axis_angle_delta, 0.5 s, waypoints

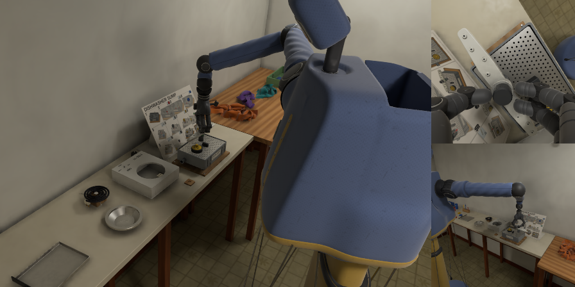R 467 -787 150, 0 -1 -100, -44 90 -1, 33, tips 0 -29 159, 15 27 160, -15 27 160. Base. Camera 266 954 1108, 6 -86 -51, -99 -11 8

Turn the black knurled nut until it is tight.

position: 0.0 0.0 0.0; rotation: 0.02 -0.33 -0.94 0.2; gripper: 2.2; thumb: 0.0 0.4 0.0; index: 0.0 -0.7 0.0; middle: 0.0 -0.7 0.0
